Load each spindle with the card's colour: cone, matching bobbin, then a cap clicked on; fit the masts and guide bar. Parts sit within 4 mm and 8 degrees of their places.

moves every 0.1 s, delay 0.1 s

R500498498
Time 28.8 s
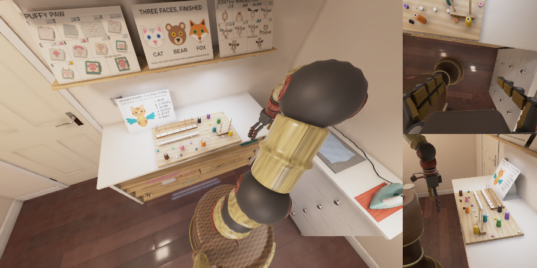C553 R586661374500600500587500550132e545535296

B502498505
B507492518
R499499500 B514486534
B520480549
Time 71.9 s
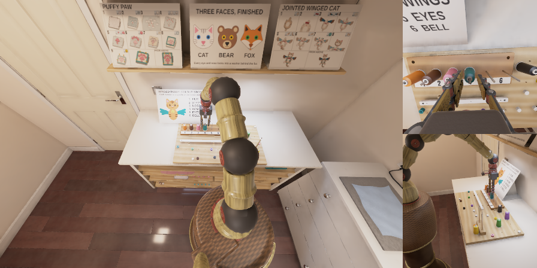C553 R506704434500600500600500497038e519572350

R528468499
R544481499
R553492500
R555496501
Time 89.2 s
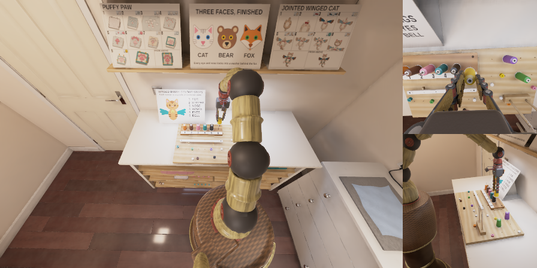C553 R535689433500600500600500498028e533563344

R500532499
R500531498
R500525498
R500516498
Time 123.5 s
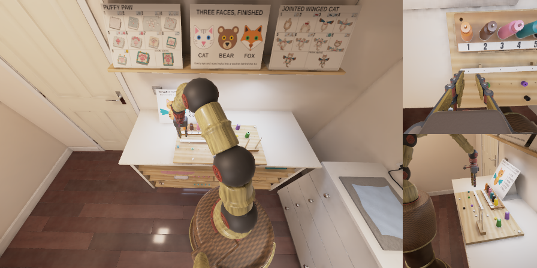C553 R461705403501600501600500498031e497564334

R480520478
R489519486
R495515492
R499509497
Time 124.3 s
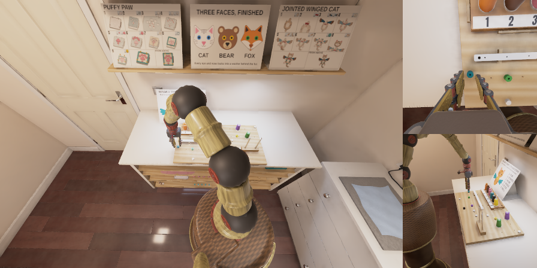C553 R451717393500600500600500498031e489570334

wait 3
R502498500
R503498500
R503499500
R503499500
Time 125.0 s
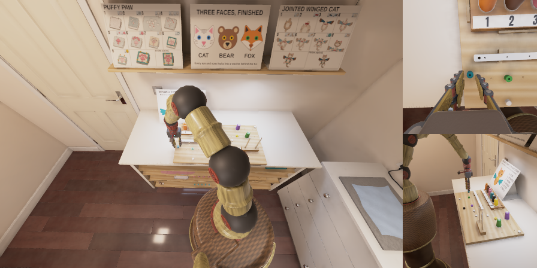C553 R452718393500600500600500498031e489570334

hold
hold
R501504500
R502510501
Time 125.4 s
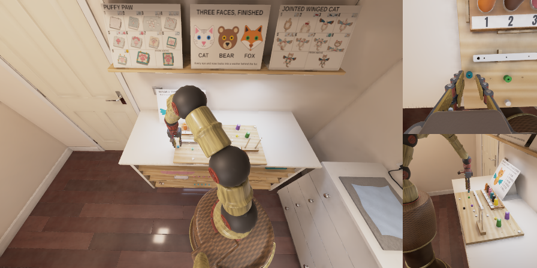C553 R452718393500600500600500498031e489570334

R502512501
R501508501
R501503499
R502500499
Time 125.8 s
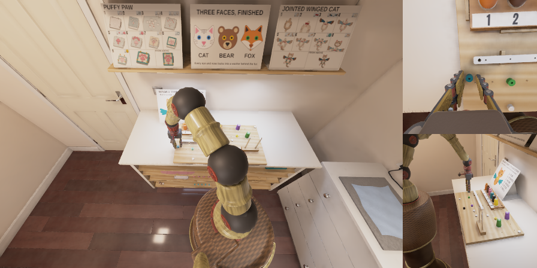C553 R452723393500600500600500498031e488573336

hold
R502498499500500500469
hold
hold
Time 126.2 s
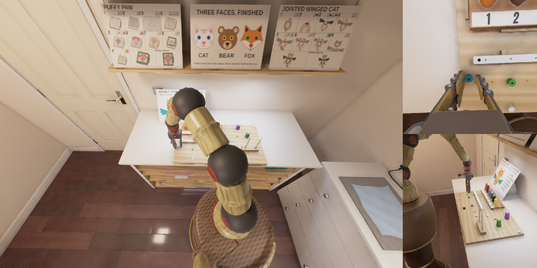C553 R452723393500600500600500498031e488573336

hold
hold
hold
hold
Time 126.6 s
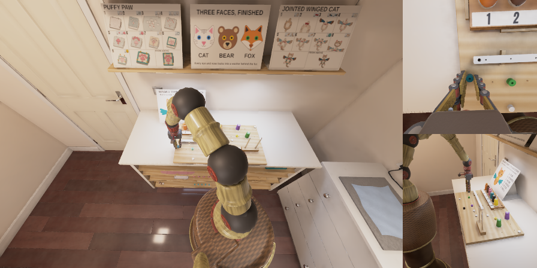C553 R452723393500600500600500498019e488573336

R501499500
hold
hold
R502497500
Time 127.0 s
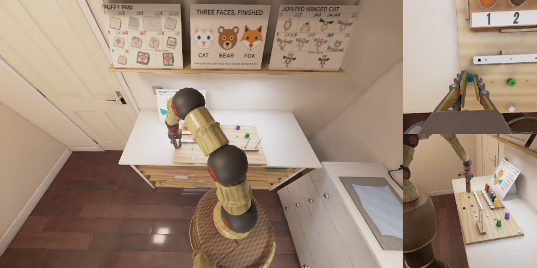C553 R452723394500600500600500498018e488573336

R504491501
R507482504
R516475511
R526471519
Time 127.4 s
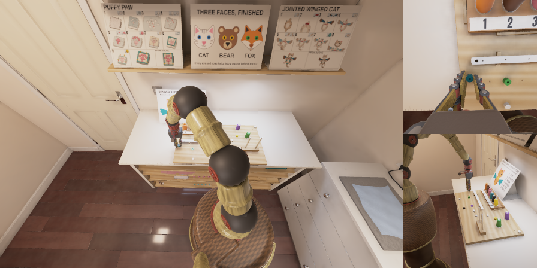C553 R454718395500600500600500498018e490571335

R535473525
R539476529
R540479531
R541480531
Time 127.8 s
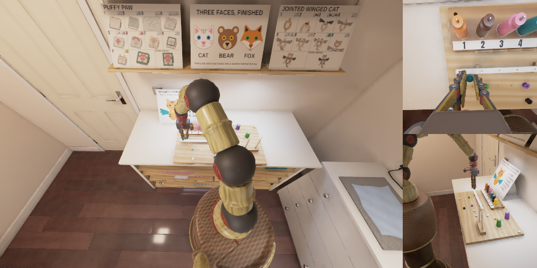C553 R469708406499600500600501498018e499566336

R541480530
R541480530
R541480529
R540480530
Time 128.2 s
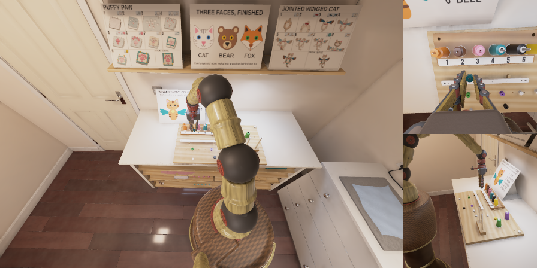C553 R486700419500600500600500498018e509565340

R538483528
R534486525
R527491519
R519496513
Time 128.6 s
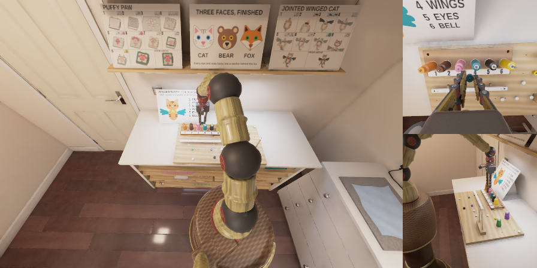C553 R502693431500600500600500498018e517566344

R511500508
R506502504
R503502501
R501501499
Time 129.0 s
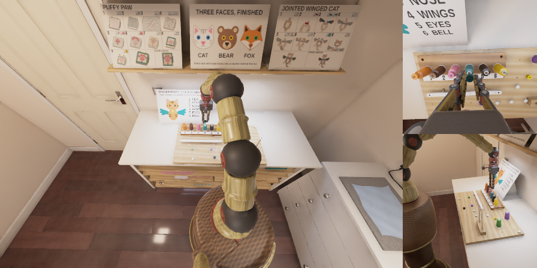C553 R507694435500600500600500498018e519568347

hold
hold
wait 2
R499498498
R498498498
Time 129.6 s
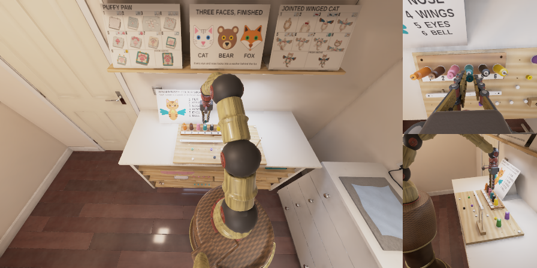C553 R507695435500600500600500498018e520568347

R497498498
R498498498
hold
hold
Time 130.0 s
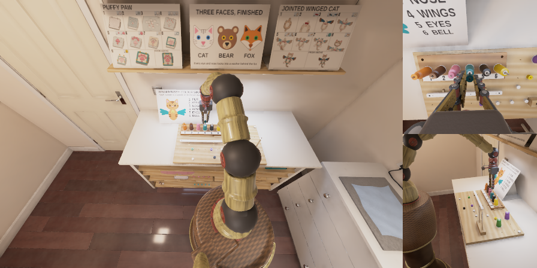C553 R506695434500600500600500498018e519568347

R500503498
R500508498
R499512498
R499511499
R500511498
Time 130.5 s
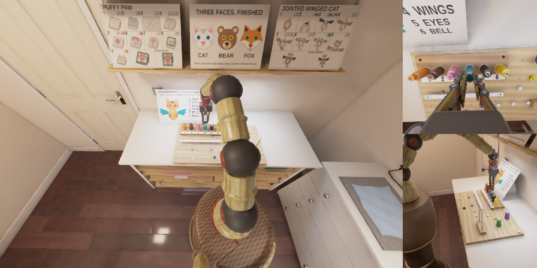C553 R506698434500600500600500498018e519570348

R500509499
R500505498
hold
hold
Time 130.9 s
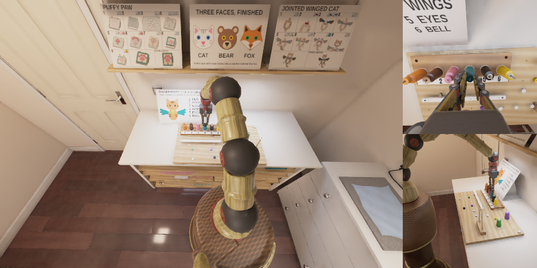C553 R506702434500600500600500498018e519572349

R500499498500500500513
hold
hold
hold
hold
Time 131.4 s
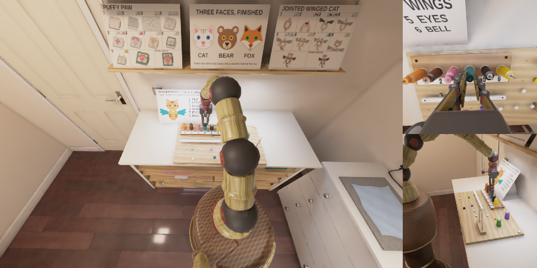C553 R506703434500600500600500498021e519572349

R499498499
R499493499
R500485498
R502479490
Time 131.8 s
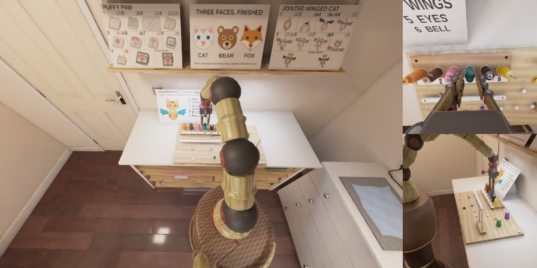C553 R506701434500600500600500498031e519570348

R506478476
R509486463
R512501454
R513513450
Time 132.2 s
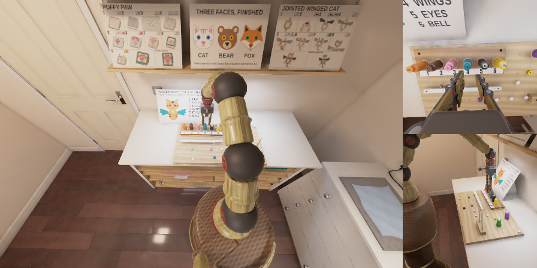C553 R508695425500600501600500498031e521563341

R513516449
R513516449
R513516449
R513515449
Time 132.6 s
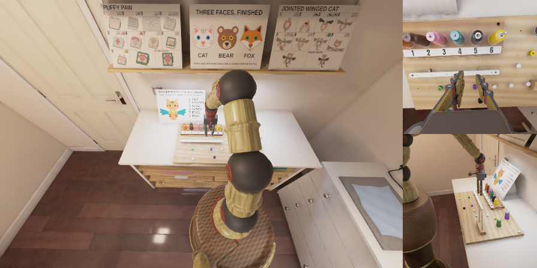C553 R514702404500600501600500498031e523557332

R513515449
R513515451
R512515454
R509514463
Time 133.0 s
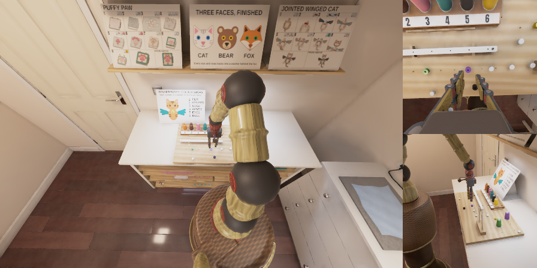C553 R519709383500600501600500498031e525553325

R507513473
R505510482
R503507489
R501504494
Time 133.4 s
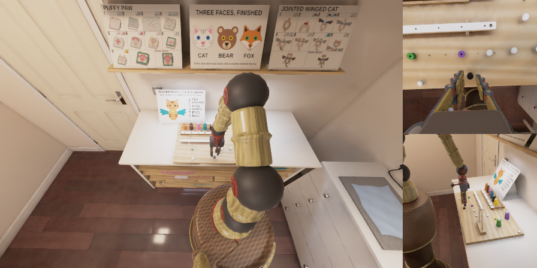C553 R522716371500600500600500498031e526554323

R500502497
R500501499
hold
hold
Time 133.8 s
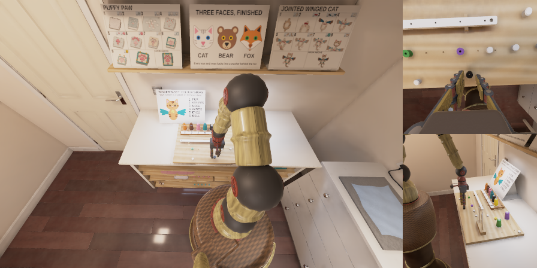C553 R523718370500600500600500498031e526555323

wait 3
R501499499
hold
hold
R500498499
hold
R500499499
R500505499
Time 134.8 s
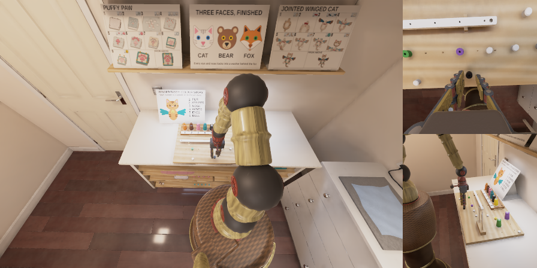C553 R523718370500600500600500498031e527555324

R499511500
R499512499
R500509499
hold
